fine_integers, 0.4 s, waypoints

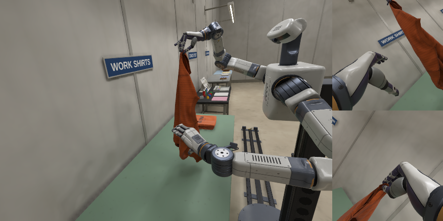R 571 116 823, 54 35 -76, 64 41 64, 0, tips 15 31 123, 21 45 124, 3 43 124, -12 47 121, -28 88 110. L 488 421 433, 67 -47 -58, -47 33 -82, 96, tips 15 12 123, 21 -106 124, 4 -106 125, -13 -107 122, -28 -104 102. Base. Camera 286 987 795, 42 -85 -33, -91 -40 -11
57065,11580,82294,12829,23535,8642,0,1503,3111,12300,2122,4527,12394,345,4279,12355,-1235,4688,12127,-2760,8755,10973,48773,42085,43302,-11393,21871,-11350,9600,1508,1203,12308,2108,-10568,12423,401,-10622,12529,-1251,-10689,12154,-2811,-10438,10221,0,0,0

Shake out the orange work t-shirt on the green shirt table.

57534,10794,82320,14178,22398,8198,0,1876,5772,11223,1906,3026,11569,490,3792,12081,-1236,4715,12110,-2719,8885,10969,48699,42062,43349,-11391,21868,-11351,9600,1508,1203,12308,2108,-10567,12423,401,-10620,12530,-1251,-10691,12154,-2811,-10437,10222,0,0,0
